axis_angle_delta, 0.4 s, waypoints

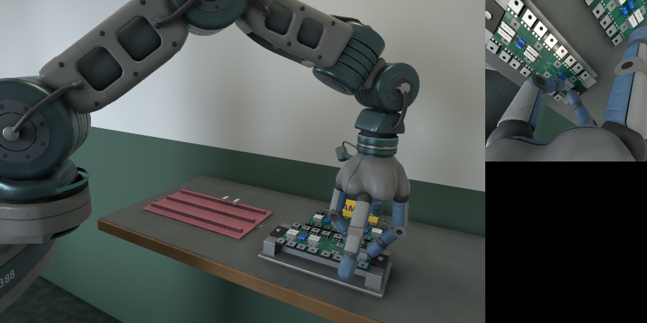R 696 81 59, 0 0 -100, 83 -56 0, 12, tips 0 -16 157, 123 0 139, 0 16 157, -124 0 138. Base. Camera 455 -417 341, 6 96 -27, 100 -6 3

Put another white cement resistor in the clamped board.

position: -0.3 0.4 1.0; rotation: 0.00 -0.05 1.00 0.2; gripper: 1.3; thumb: 0.0 0.0 0.0; index: 0.0 0.0 0.0; middle: 0.0 0.0 0.0; ring: 0.0 0.0 0.0
base: 0.0 0.0 0.0
